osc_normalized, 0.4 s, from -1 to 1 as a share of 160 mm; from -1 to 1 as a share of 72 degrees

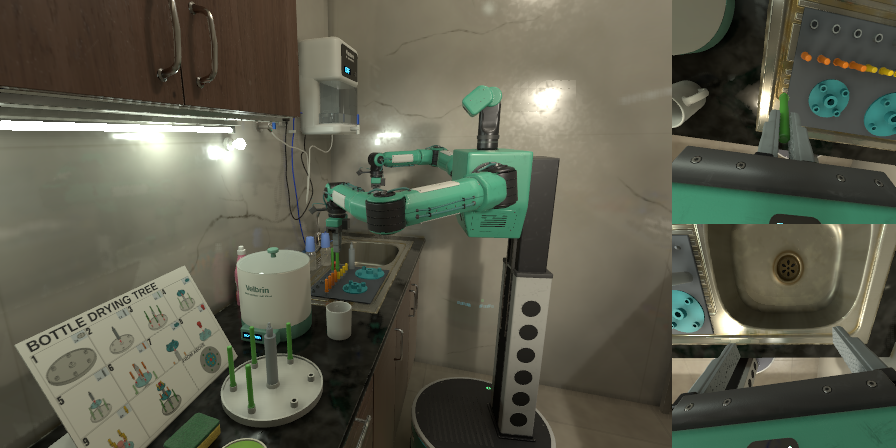R 476 -451 288, 0 1 -100, -1 -100 -1, 110. L 587 149 212, 1 0 -100, -18 -98 0, 11. Base. Camera 381 1402 609, 16 -96 -23, -99 -16 -2

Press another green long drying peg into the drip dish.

[0.000, 0.000, 0.000, 0.000, 0.000, 0.000, -1.00, -0.134, 0.712, 0.015, 0.000, 0.000, 0.000, 1.00, 0.000, 0.000, 0.000]
